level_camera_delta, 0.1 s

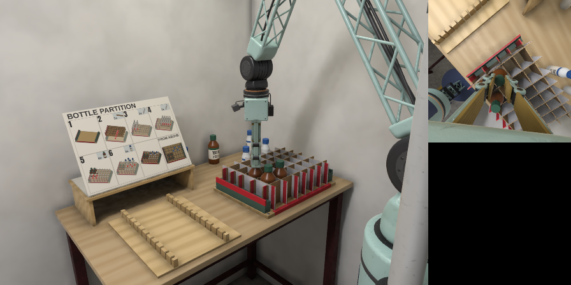R 140 457 1170, 0 100 0, 11 0 99, 28. Camera 620, -1 31 95, 100 4 0

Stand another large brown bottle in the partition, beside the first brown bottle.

R500500500500500500512
